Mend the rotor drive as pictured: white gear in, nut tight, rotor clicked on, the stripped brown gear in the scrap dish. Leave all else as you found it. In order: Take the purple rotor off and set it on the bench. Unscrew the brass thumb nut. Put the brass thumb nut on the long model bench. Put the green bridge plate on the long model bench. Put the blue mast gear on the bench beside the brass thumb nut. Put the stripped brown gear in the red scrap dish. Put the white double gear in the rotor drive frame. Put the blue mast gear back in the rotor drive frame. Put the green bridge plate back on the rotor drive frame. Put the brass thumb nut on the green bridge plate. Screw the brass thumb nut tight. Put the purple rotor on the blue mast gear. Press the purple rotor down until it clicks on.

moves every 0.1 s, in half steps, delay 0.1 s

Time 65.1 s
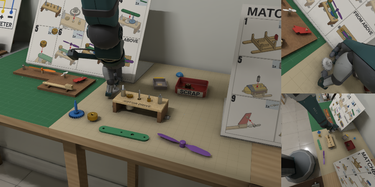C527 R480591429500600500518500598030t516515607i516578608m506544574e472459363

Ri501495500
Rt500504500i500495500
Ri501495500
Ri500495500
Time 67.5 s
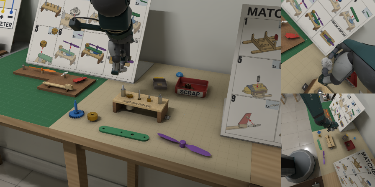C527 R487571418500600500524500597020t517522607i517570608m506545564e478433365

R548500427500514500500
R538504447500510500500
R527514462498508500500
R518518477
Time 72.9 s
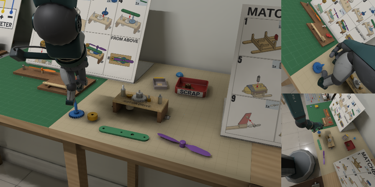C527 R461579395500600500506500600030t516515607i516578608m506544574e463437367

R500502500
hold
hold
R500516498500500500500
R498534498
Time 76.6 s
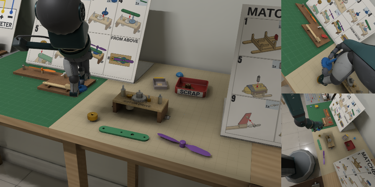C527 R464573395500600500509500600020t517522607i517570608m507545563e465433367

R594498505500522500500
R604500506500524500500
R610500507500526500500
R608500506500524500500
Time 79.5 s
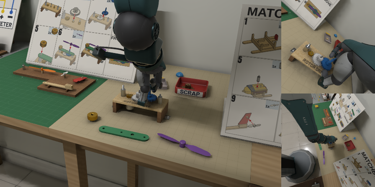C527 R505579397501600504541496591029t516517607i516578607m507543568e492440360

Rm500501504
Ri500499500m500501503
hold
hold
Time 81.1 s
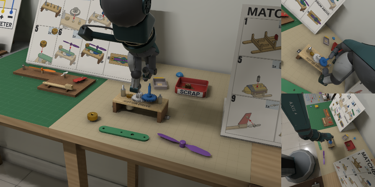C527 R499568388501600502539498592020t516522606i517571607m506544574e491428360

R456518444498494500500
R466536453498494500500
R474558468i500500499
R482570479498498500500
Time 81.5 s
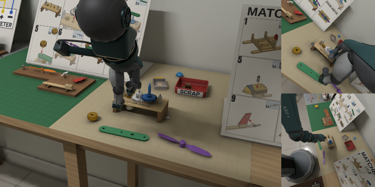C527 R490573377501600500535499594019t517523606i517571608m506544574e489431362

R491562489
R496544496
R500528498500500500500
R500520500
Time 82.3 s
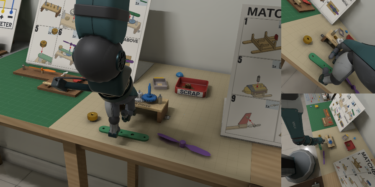C527 R489587375501600500534500594019t517523606i517571607m506544574e487447361

R500500500
hold
R500502500
R500512500500498500500
R500522500500498498500
R500522500
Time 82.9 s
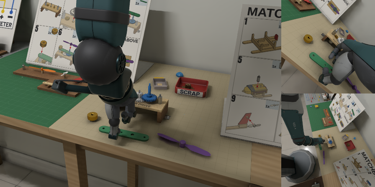C527 R489588375501600500533500594019t517523606i517571607m506544574e487448361

R500516500500498500500
hold
hold
R500500500500500500500
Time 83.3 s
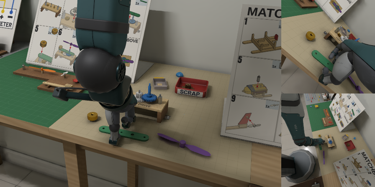C527 R489591376502600500533500594019t517523606i517571607m506544574e487451361

Rt501504500i501496500
hold
Ri501496500
Rt500503500i500496500
Ri500496501
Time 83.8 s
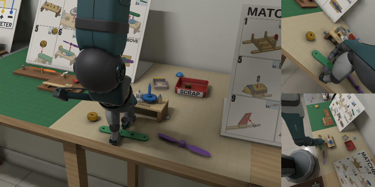C527 R489591376502600500533500594013t517527606i518567607m506544574e487451361

Rt500497501i500496501
Rt500496500i501495500
Ri501495500
Ri501495500
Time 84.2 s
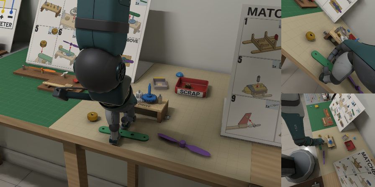C527 R489591376502600500533500594012t517525606i518561608m507544574e487451361

Ri500495500
Ri500495500
Rt500501500i500500499
Rt500504499i500498498m500500499
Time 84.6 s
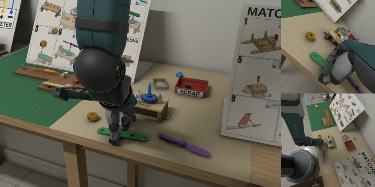C527 R489591376502600500533500594011t517524606i518557608m507544574e487451361

Rm500500497
hold
R500502500i501496498m500500497
Rm500500497
Rm500500497
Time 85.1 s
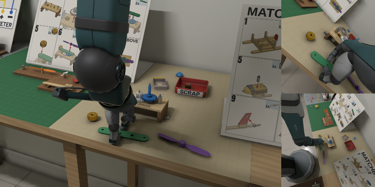C527 R489591375502600500533500594010t517526606i518559608m507544571e487451361

hold
R500498500m500500497
R500492500
R500482500
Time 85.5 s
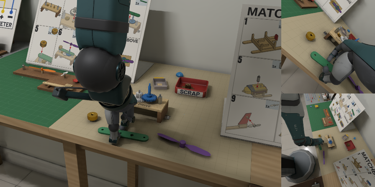C527 R489591375502600500533500594010t517526606i518559608m507544567e487451361

R500472500m500501498
R500456500
R500438500
R504424506
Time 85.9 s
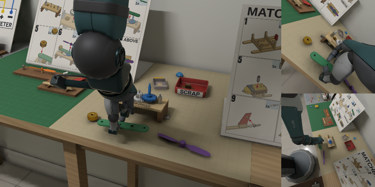C527 R489584375502600500533500595010t517526606i518559608m507545565e487446362

R507420517
R513430533500502502500
R520446550500504502500
R527466562500504502500
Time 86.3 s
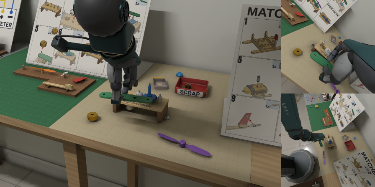C527 R491568380501600500534500594010t517526606i518559608m507545565e487430362

R530486573500504502500
R529500570500504502500
R525508560500504502500
R519508546
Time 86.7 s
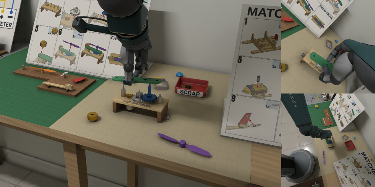C527 R496566394499600500536500593010t517526606i518559608m507545565e488425361

R514508531502502500500
R509504519
hold
hold
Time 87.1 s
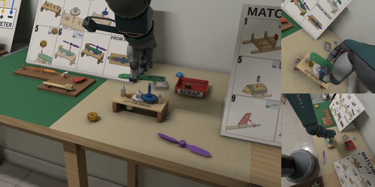C527 R499567400499600500537500593010t517526606i518559608m507545565e488427361

hold
R500504500496500502500
R500510500492500503500
R500514502
R498516500
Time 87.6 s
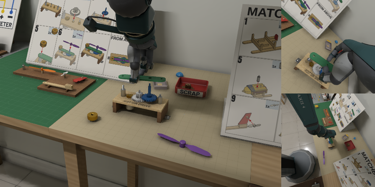C527 R499568400498600498537503593010t517526606i518559608m507545565e488427361

R498518500
R500518500
R500520500498500500500
R500518500
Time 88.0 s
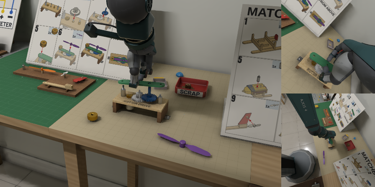C527 R499572400498600497537504593010t517526606i518559608m507545565e488431362

R500518500
R500518498
R500514500
R500512500
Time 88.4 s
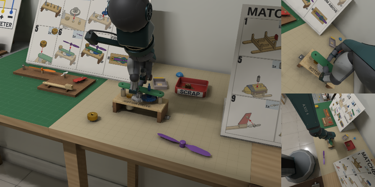C527 R499576400497600496537505593011t517526606i518559608m507545565e488435362

hold
hold
R500502498
Rt498502499i500496499
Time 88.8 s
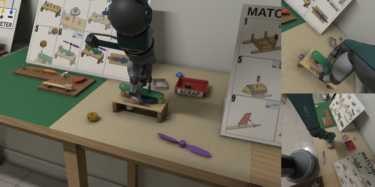C527 R499577400497600496537505593010t518527606i519559607m507545565e488436362

Rt499502499i500497499
Rt499500500i500499500
Rt500499500i500501500
Rt500496501i500503500
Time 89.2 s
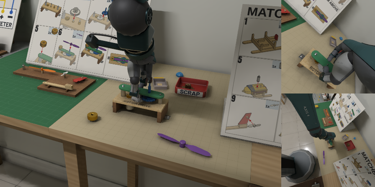C527 R499577400497600496537505593010t517527606i518559608m507545565e488436362

Rt500494500i500505499
Rt500496500i499511500m500499504
Rt500500499m500499507
Ri499506501m500499507
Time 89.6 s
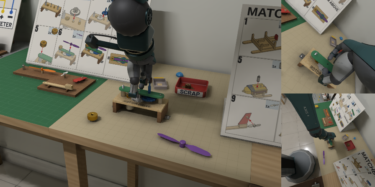C527 R499577400497600496537505593019t517522607i518567607m507544567e488436362

Rt500502500i499501500m500500505
Rm500500503
hold
hold
R500492500
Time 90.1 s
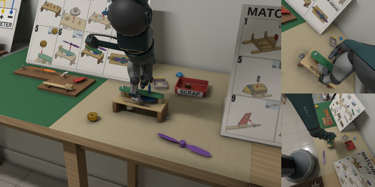C527 R499577400497600496537505593018t517524606i517570608m507544574e488436362

R500484500
R500474500
R500466500t500499500i500501500
R500464500
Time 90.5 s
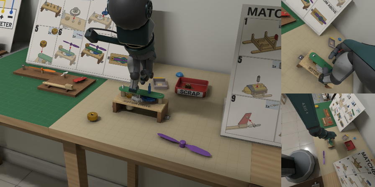C527 R499573400498600496537504593018t517524606i517570608m507544574e488433362

R498468500
R488480495500498500500t500499500
R473492490502494498500
R453500480502490498500
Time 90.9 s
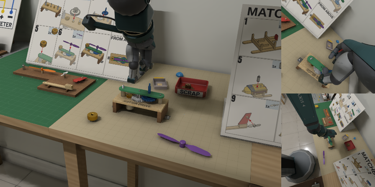C527 R497568400498600497536504593019t517523606i517571608m507544574e488427362

R436502475502486498500
R422500470502484498500
R416502467502482498500
R424516472502482498500
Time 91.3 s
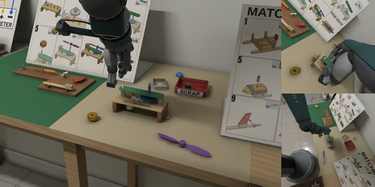C527 R484568394499600498526502597020t517522606i517571608m507544574e481426364

R438534477502486500500
R455554482502490500500
R469566488502494500500
R482558495502496500500
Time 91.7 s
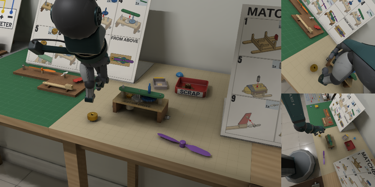C527 R473576390500600500517500599020t517522606i517571608m507544574e473433366

R492542499
R498526500
R500518500
R500510500
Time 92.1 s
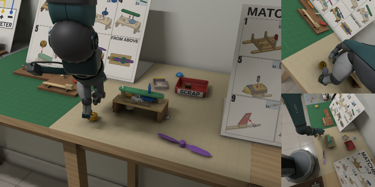C527 R471584389500600500516500599020t517522606i517571608m507544574e471443366

R500508500
hold
hold
hold
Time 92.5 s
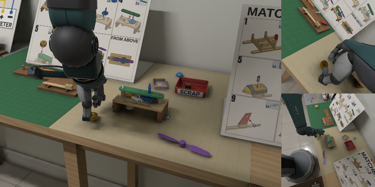C527 R471586389500600500516500599020t517522606i517571608m507544574e471445366

R498512500
R496524500
R498526498
R500516498
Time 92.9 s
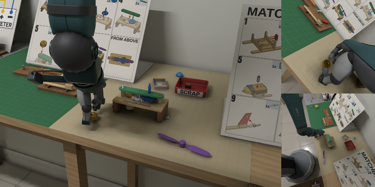C527 R471589389500600500516500599020t517522606i517571608m507544574e471447366

R500508500
hold
hold
Rt500505500i500495500
hold
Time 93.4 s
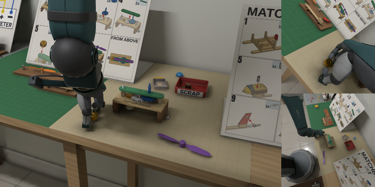C527 R471590389500600500516500599020t517522606i517571608m507544574e471450365

Ri500495500
Ri501495500
Rt500501500i500495500
Rt501502500i501495500
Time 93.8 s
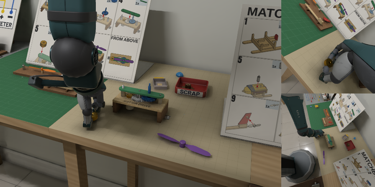C527 R471590389500600500516500599012t517527606i517566608m507544574e471450365

Rt500499500i500499500
Rt500501499i500498499m500500499
Rt500503498i501497497m500500497
Ri501497498
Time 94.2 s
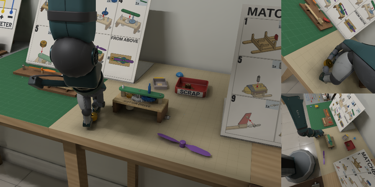C527 R471590389500600500516500599011t517527606i518563608m507544573e471450365

Rt500504499i501495499m500500497
Ri500495499m500500497
Rm500500497
Ri501495498m500500497
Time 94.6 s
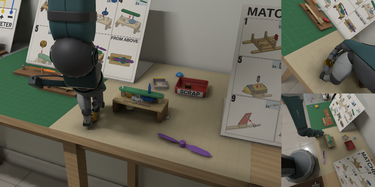C527 R471590389500600500516500599009t517529606i518563608m507544569e471450365

R500492500
R500484500m500500497
R500472500
R500460498
